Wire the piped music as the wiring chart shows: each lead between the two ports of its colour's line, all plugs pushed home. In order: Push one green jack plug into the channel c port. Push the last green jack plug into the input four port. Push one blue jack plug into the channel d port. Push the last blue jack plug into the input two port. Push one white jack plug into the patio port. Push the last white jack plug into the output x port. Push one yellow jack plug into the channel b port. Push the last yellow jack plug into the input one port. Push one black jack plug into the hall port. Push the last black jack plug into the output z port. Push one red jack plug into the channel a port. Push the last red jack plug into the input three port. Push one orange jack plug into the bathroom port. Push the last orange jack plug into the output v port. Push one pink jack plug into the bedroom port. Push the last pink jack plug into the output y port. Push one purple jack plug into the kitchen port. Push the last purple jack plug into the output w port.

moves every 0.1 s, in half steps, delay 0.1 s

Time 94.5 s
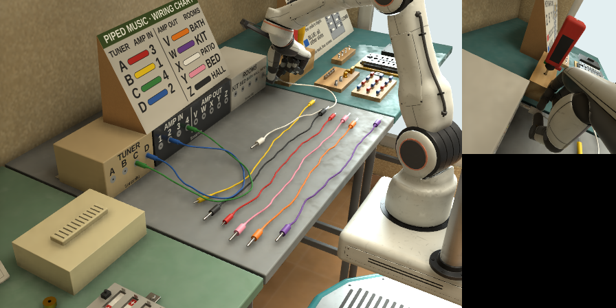C532 R537687673484598514554497584000t525552654i526581657m509564589r486561579l469560572e590581560

R490498506t501511495i502490495l501500500
R489496505t502513494i502487493r500500499
R490498504t504515493i503485492
Rt505517491i504483490
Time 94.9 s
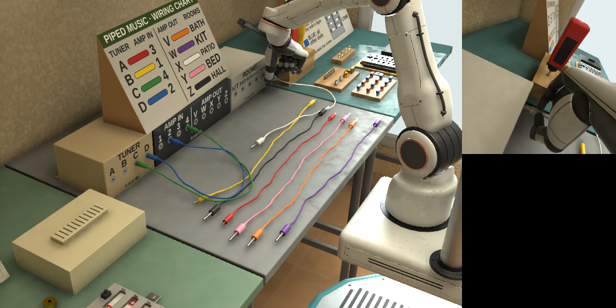C532 R535687675484598514554497584000t523553654i526581657m509564589r486561580l469560572e588582561

Rt505520490i504481489
Rt503521489i502479487
Rt503522488i501478486
Rt504520489i503480487m500500499
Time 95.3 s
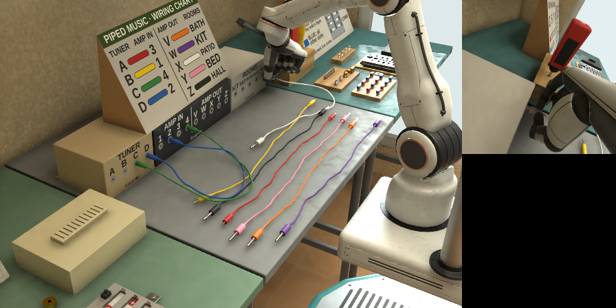C532 R534688675484598514554497584000t524553654i527581657m509564589r486561579l469560572e588582562

Rt503514493i502486492
Rt501505498i500495498
R502498499t500499500i500501500m500500501
R503498498t500499500
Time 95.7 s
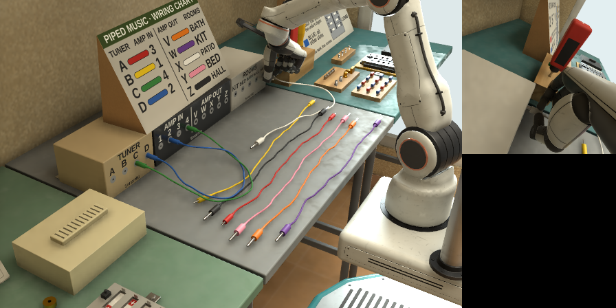C532 R534687675484598514554497584000t523553654i526581657m509564589r486561579l469560572e588582562

Rt500498500i500502500
R505500497t500497500i500502500
R507500496t500497500i500503500
R510498494
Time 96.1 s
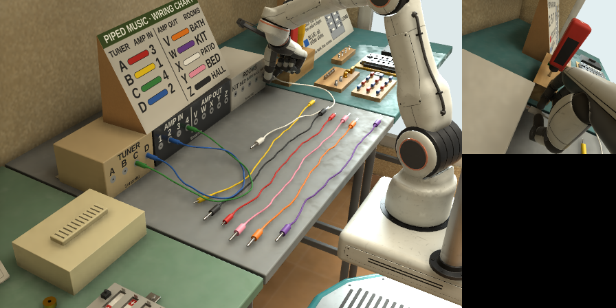C532 R535688674484598514554497584003t523549654i526584657m509564590r486561579l469560572e589582561

R514496492m500499504r500498503l501498503
R515496490i499500500m500499508r500499505l500498505
R515498493497498499500t501504500i499497499m499498515r500497514l501497512
R513502494493496497500t501505500i500494499
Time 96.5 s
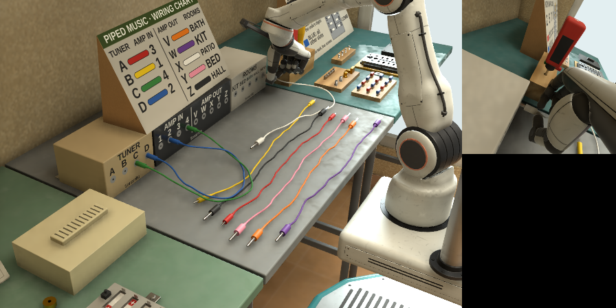C532 R538687673484598513554497584002t524550654i525584657m509562599r486559587l469557579e590581560

R511502495492496498500t501505500l501499506
R507500496494498499500t500503500i500495500
Rt500503500i500495500
Rt500503500i501495500
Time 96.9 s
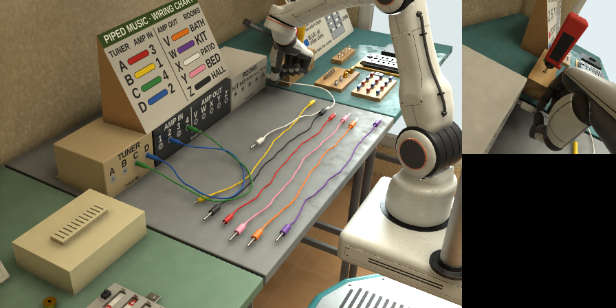C532 R539688672485598509552500585000t524554655i526579657m509561605r486557594l470556585e591581560

R502498499t500503500i501495500
R500496500t500504500i500499500
R498494501t500505500
R492494503t500500499i500498499
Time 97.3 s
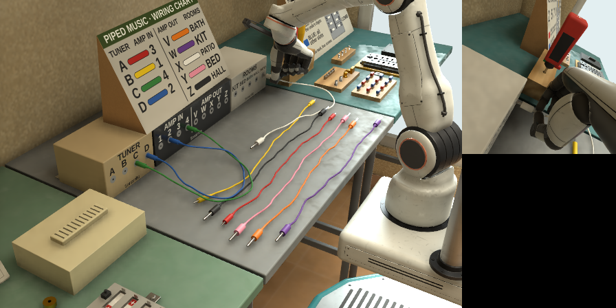C532 R539688672485598509552500585000t524557655i526577658m509561605r486557594l470556585e591581560

R489496505t501502498i501494498m500500499r500500499l500500499
R488496507t501504497i501493497m500500496r500500496l501500497
R488498507t501505498m500500495l501500496
R484498508i501494497m500500495r500500496l501501496
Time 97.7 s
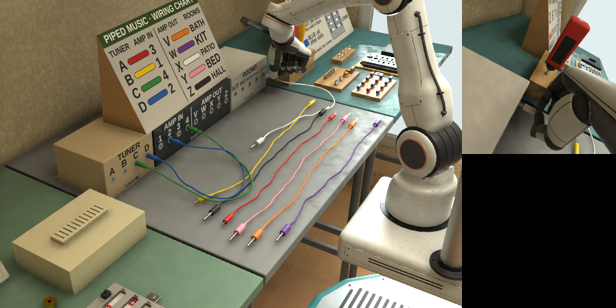C532 R538687673485599509553500585000t523556655i526576657m509562602r486557591l470556582e590582561

R480498510t502506497m500500495r500500496l500501496
R475498513t502507497i501493497m500500496r500500496l500501497
R472496515t502508496i501493496m500500496r500501496l500501497
R472496515i501492496m500500496r500501496l500501497
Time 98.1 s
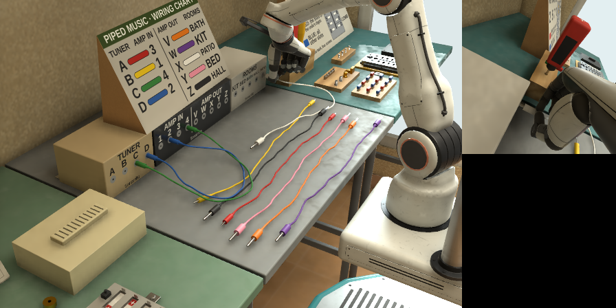C532 R537687673485599508553501585000t523556655i526576657m509562597r486557586l470557578e589582562

Rt503509496m500500496r500501496l500501497
Rt502509496m500501496l500501497
Ri502491496r499501497
Rm500502498r499502498l500501498
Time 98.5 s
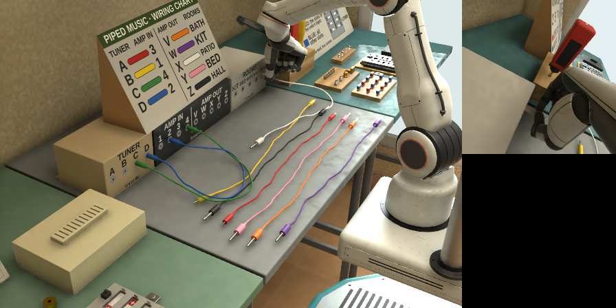C532 R535687675485598509553500585000t523556655i526576657m509563591r486558581l469559574e588583563

Rt502507497i502493497m500501499r500501499
R494500501t500502499i500498499m500499500r500500501l500500501
R497500499t500499500i499500500m500499501r500499501
R499500498t500498500i500501500r500499501
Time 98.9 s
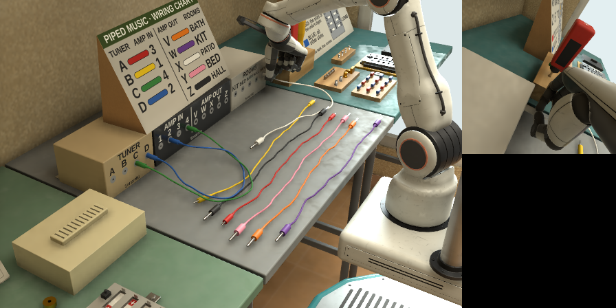C532 R535687675485598509552500585000t523556655i526576657m509563590r486559581l468559574e588582562

R505496497t500497500i500502500
R513480490500498500500t500497500i500503500
R518464477500494500500t500495500i499506500m500499502r500500502l501499501
R513464452500478500500t501492499i499509499m500499507r500500505l500499502
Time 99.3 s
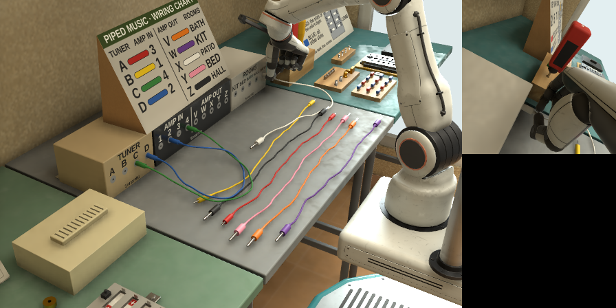C532 R537683672485598509550500586000t523552655i526580657m509562591r486558582l469558574e591580559

R502478431500460500500t501494499m500500509r500499505l501497505
R492490415500450500500m500500505l501499504
R486498412500444500500m500500503r500500503
R483502412499442498500m500500503r500500503l501500502
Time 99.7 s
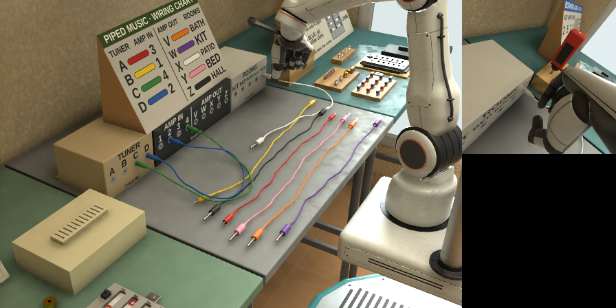C532 R535681656483598504518499598007t524546654i525587657m509562600r486557588l469557579e602575545

R484502413499442498500m500500503r500500503l500500502
R485502420498448501500m500500503r500500503l500500502
R486502429497454502500m500500503r500500503l500500502
R486502436497458502500m500500503r500500503l500500502
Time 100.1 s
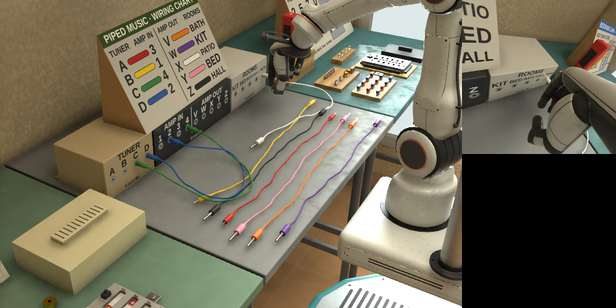C532 R533681640484599498484499599007t524546654i525587657m509561603r486557591l469557581e608573536

R486502440497460502500l501500502
R487504442498460501500
R486506440498460501500l501499501
R485506438497460502500l500499501
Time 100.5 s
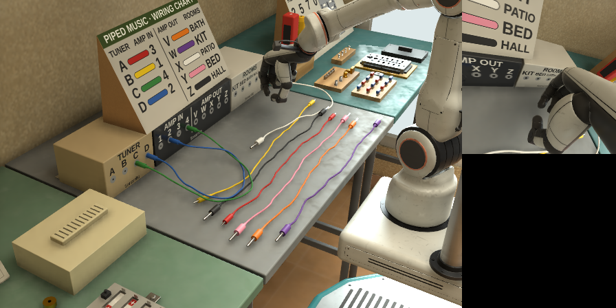C532 R530682625486599493452499588007t524546654i525587657m509561605r486557594l470556584e614573529

R484506437497460502500
R484508437497460502500
R485512434497458502500
R485514434497458502500
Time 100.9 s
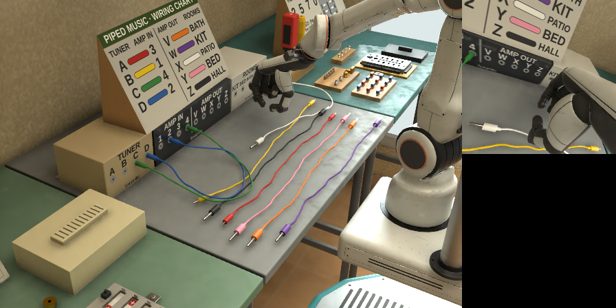C532 R527684613488599489431500572007t524546654i525587657m509561605r486557594l470555584e615573527

R485514441497462502500
R488516454497470502500
R493522469497480502500
R496520482498490501500
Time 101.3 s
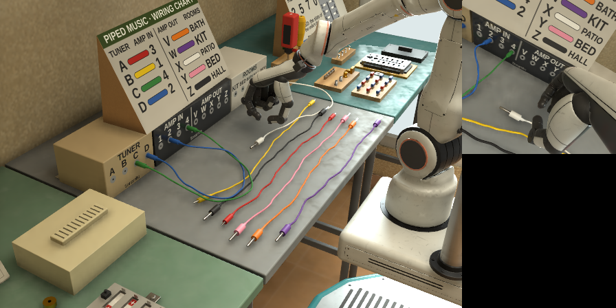C532 R524688602491599486415500553007t524546654i525587657m509561605r486557594l470555584e615573527

R500510493498496501500
hold
hold
R500500500
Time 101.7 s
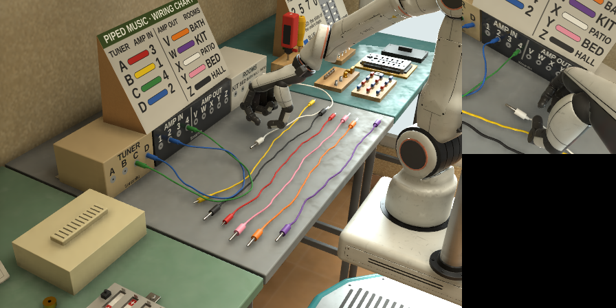C532 R524690600491599485413500550007t524546654i525587657m509561605r486557594l470555584e614573528

hold
hold
R500500500
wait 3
R496512486500506500500
R490526473500510500500
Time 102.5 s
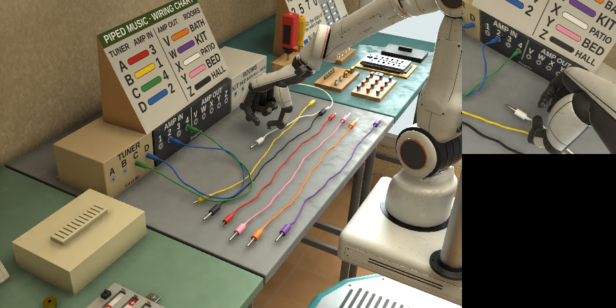C532 R524690600491598485414500551007t524546654i525587657m509561605r486557594l470555584e615573528

R488534470500510500500
R492534476500510500500
R496530486
R500522496
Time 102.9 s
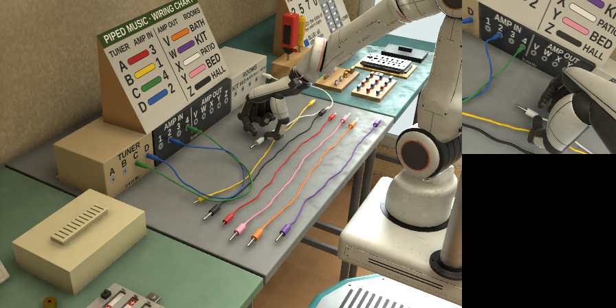C532 R522697595491599486417500556007t524546654i525587657m509561605r486557594l470555584e614573528

R500510500
hold
hold
Rt500502501i500498501
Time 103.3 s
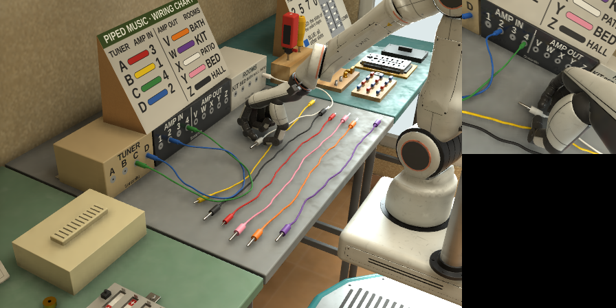C532 R522699594490599486418500557007t525546654i525587656m509561605r486557594l470555584e613573530

Rt500504501i500496501
Ri500495500
Rt499503500i500495500
Rt500503500i501495500
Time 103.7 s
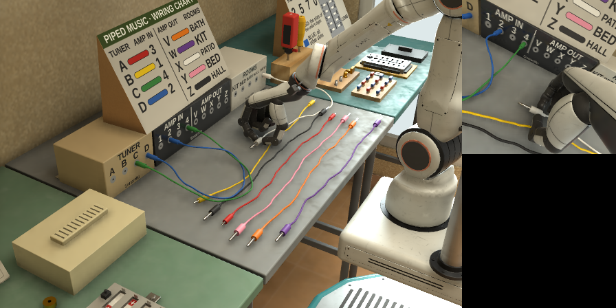C532 R522699594490599486418500557001t525550654i525583657m509561605r486557594l470555584e613573529

Rt500499500i500499500
Rt500503499i500496498m500500498r500500498l501500498
Rt500506498i501493497m500499495r500500496l501501496
Rt501507498i502492497r500500496
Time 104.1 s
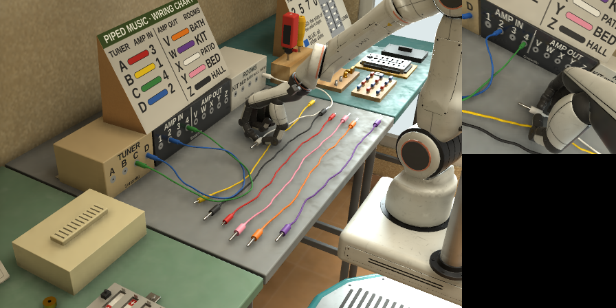C532 R522699594490599486418500557000t525550654i526581656m509561604r486557593l470556583e613573529

Ri501493497m500500495r500500496l501501496
Rm500500495r500500496l501501497
Rt501507498m500500496r499500496l500501497
Rm500500496r499501496l500501497
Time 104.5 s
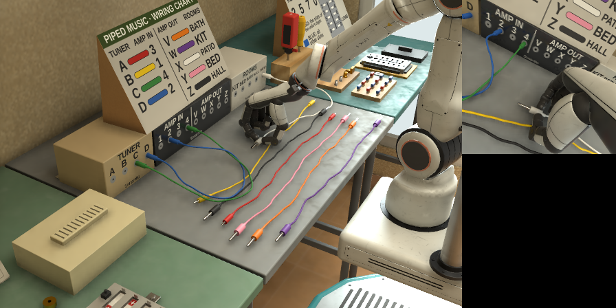C532 R522699594490599486418500557000t525550654i526580656m509561597r486557587l470557578e613573529

R501500502t501509497i502492496m500500496r500501496l500501497
R502486503t501512495i502489494m500500496r500501496l500501497
R505470504500502500500i502488494m500501497r500501497l500501497
R504460507500512500500t501512495m500502498r499501497
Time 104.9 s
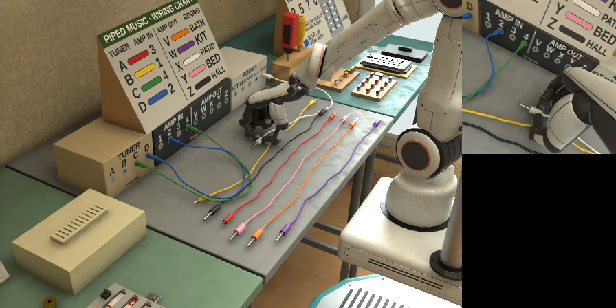C532 R522697595490599486418500557000t524551654i526580656m509561592r486558582l469559574e615573528

R503464505500522500500m500502498r499502498
R500468504500526500500m500502498
R499476503500526500500
R499482503500524500500
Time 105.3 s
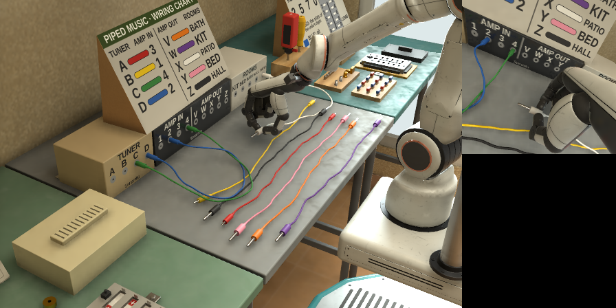C532 R522691596488598487426500568000t524551654i526580656m509563589r485560580l469559573e619573523

R498486501500524500500
R498488501500524500500
R498488501500522500500
R498488501499524498500
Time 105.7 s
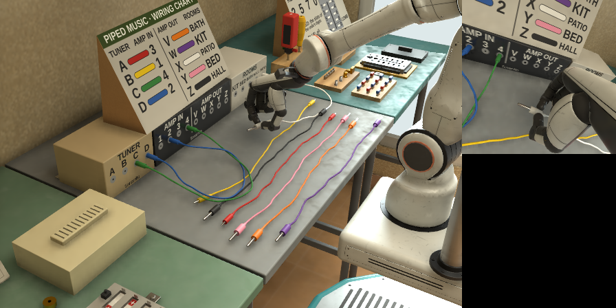C532 R522687596485598490442500581000t524551654i526580656m509564589r485560580l469559573e624574521

R498490501499526498500
R498490501500528500500
R498490501502528499500
R497492499502536499500
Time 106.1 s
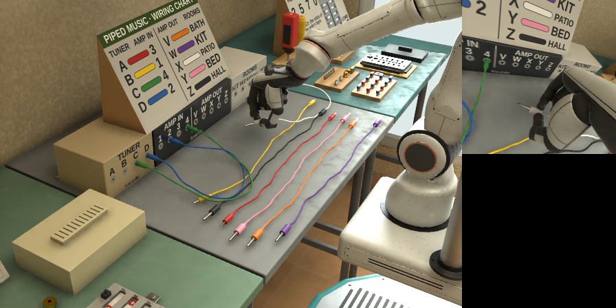C532 R522685597484598492459500591000t524551654i526580656m509564589r485560580l469559573e625574522

R496494500500544500500
R494496501500550500500
R494496501499552498500
R496496500499554498500
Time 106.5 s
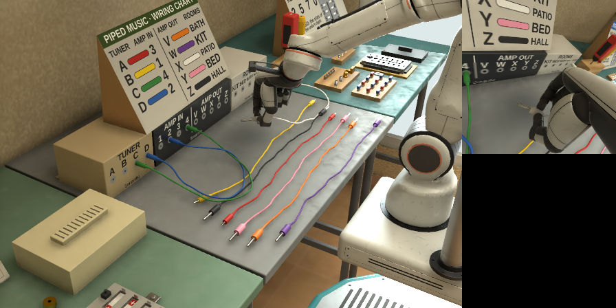C532 R521684597482598499491500600000t524551654i526580656m509564589r485560580l469559573e621573526

R496496500499554498500
R494496499499550498500
R494496499497544499500
R496498500497540499500
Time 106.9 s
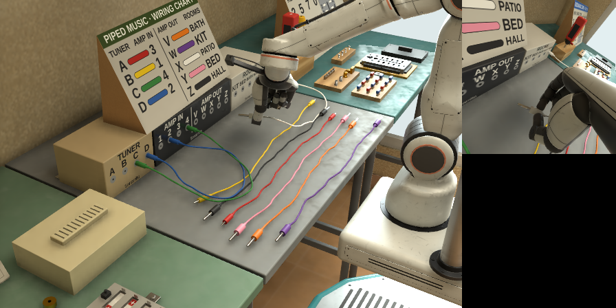C532 R519682598483598506529499596000t524551654i526580656m509564589r485560580l469559573e611573531

R494500501497534499500
R490506504499526498500
R488512507499516498500
R490512506499508498500
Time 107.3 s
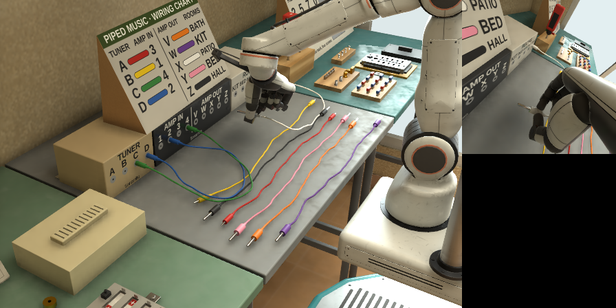C532 R517682599485598510550499586000t524551654i526580656m509564589r485560580l469559573e602573534

hold
hold
hold
hold
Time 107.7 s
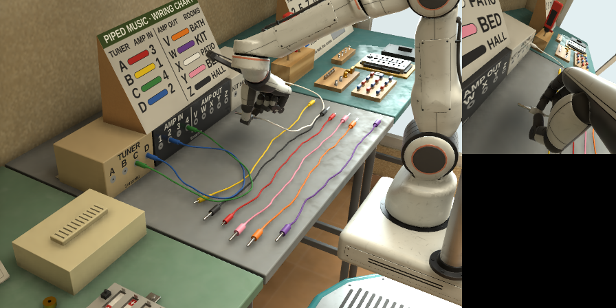C532 R516684599485598510552500585000t524551654i526580656m509564589r485560580l469559573e600574534

hold
R503496501
hold
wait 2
R481508512498504501500
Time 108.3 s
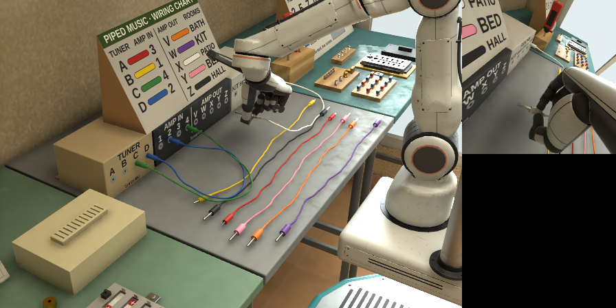C532 R517683599485598509552500585000t524551654i526580656m509564589r485560580l469559573e600574534

R460516523498508501500
R450522529500508500500
R449520532501508502500
R454512531
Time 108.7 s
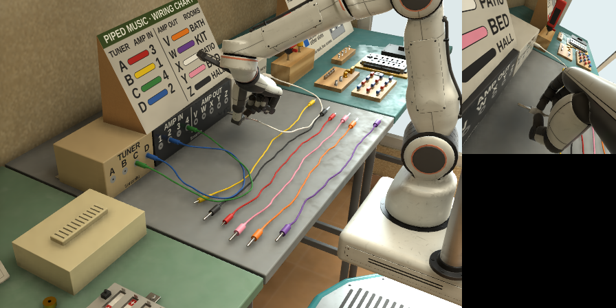C532 R508687604486599510557500582000t524551654i526580656m509564589r485560580l469559573e587577539

R462504526501502502500
R473498517
R483498511
R490498506
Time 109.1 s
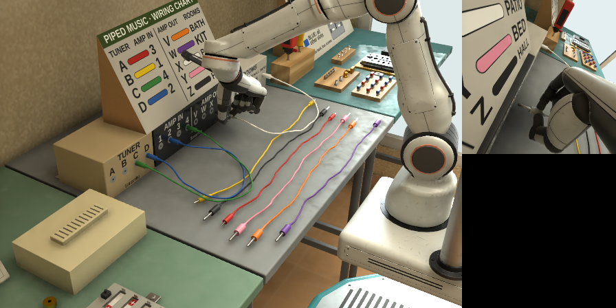C532 R501688609486598510558500581000t524551654i526580656m509564589r485560580l469559573e582579541

R492498505
R495498503
hold
hold
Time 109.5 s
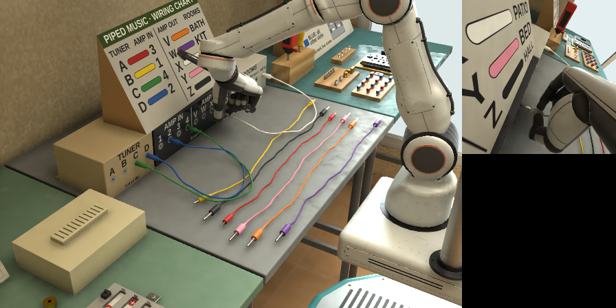C532 R498688610485598510558500581000t524551654i526580656m509564589r485560580l469559573e580580542

R503498501
R501498502t502515493i503486492r500501499
R497498502t503521489i504480488m500500501r500501500
R493498504t503522488i504479487
R492498505t503522488i504478486r500501499
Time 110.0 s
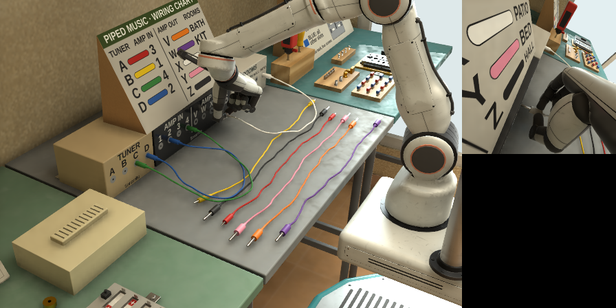C532 R498688610485598510558500581000t524552654i527580656m509564589r486560580l469559573e580580542

R490496506m500500499
R492496505
R492498505
hold
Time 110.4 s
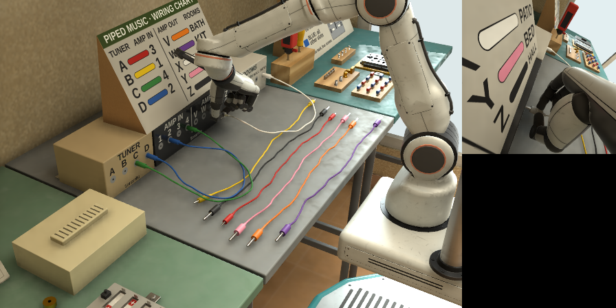C532 R496688612485598510558500581000t524553654i526580656m509564589r486561579l469559572e578581543

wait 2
R501498502t502511495i502488494
Rt499500500i500499500
R502498499t500499500i500501500
Rt500499500i500501500
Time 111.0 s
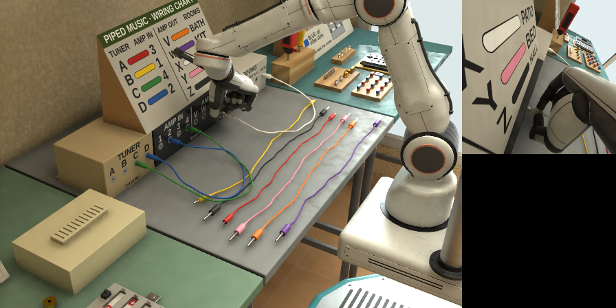C532 R496688612485598510558500581001t523551654i526582657m509564589r486561579l469559572e578581543

R503500498t500499499i500501499
R508498497t500498499i500502499
R513498494
R516498492
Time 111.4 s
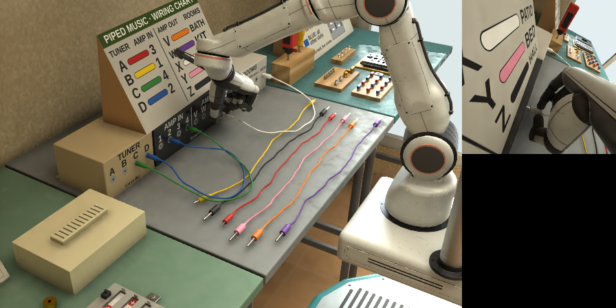C532 R497688611485598510558500582003t524549653i526584656m509564589r486561579l469559572e579580542

R516498492500498500500t501500500i500501500m500498506r500498505l501498504
R515498493500496500500t501503501i500498500m499498517r500496514l501496512
R513498494499492498500t500505501i500496500r500497513
R511498495499490498500t500504501i500496500
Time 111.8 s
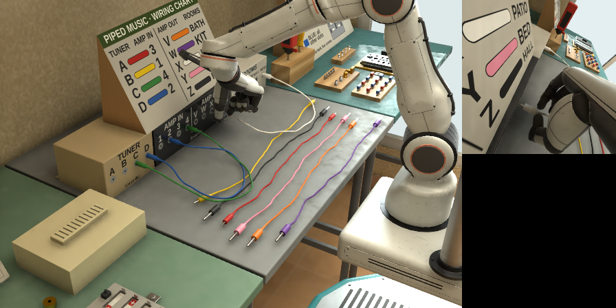C532 R500688610485598510555500583000t524552654i526582656m509561604r486557592l470555583e582579541

R508498497500492500500t500503500i500495500
R503498498500496500500t500503500i500495500
Rt500503500i500495500
Rt500503500i501495500
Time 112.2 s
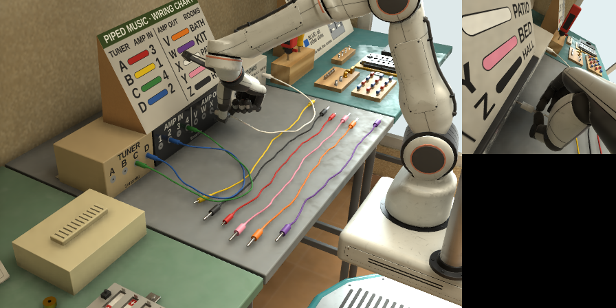C532 R500688609485598509552500585000t524555654i526578657m509562605r486557594l470555584e584578541

R501496502t500499500i501495499
R499494503i501494499
R494494506i500494498
R490496506t501502499i500498499
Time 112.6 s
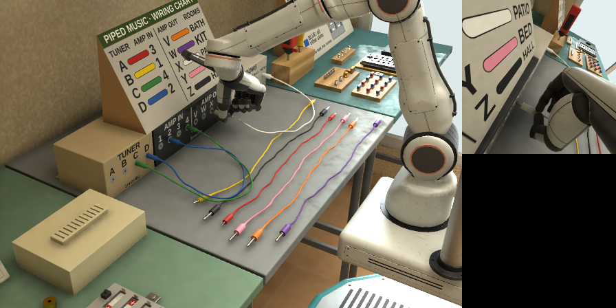C532 R500687609485599509552500585000t524554655i527574658m509562605r486557594l470555584e583578541

R488496507t501506498i501497497m500500498r500500498l500501498
R488498507i501496498m500500496r500500496l501501497
R485498510t501506498m500500495r500500496l501501496
R481498512i501494497m500500495r500500496l501501496
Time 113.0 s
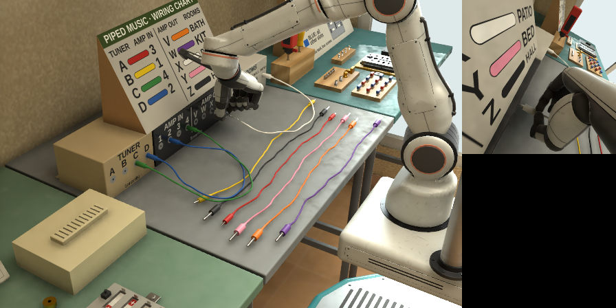C532 R499687610486599509553500585000t524555655i527575657m509562602r486557591l470556582e582579541

R478498514t501506497m500500496r500500496l500501497
R476498515t502507497i502493496m500500496r500501496l500501497
R481500512i502492496m500500496r500501496l500501497
R490498506t501508496m500500496r500501496l500501497
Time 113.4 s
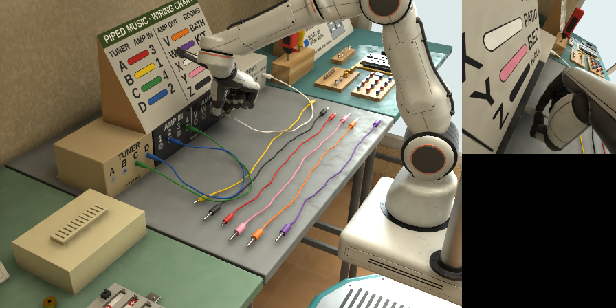C532 R496687612486599509553500585000t524555655i527575657m509562596r486558585l470558577e580580542

Rt501508496m500500496r500501496l500501497
Rm500500496l500501497
Rt501506497i501494496
R495498503t500502499i500498499m500500501r500500501l500500501
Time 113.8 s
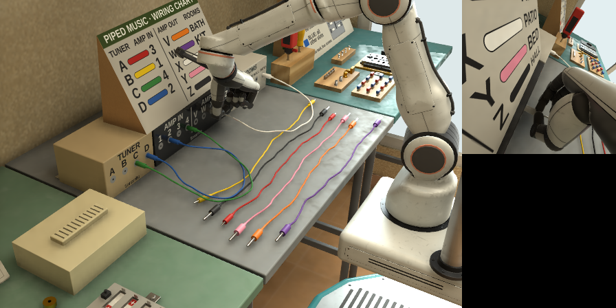C532 R496687612485599509553500585000t524555655i527575657m509562591r486559581l469559573e580580542

R498498501t500499500i500501500m500500503l500499502
R502498499t500498500
R505496497t500497500i500502500
R514482492t500497500i500503500
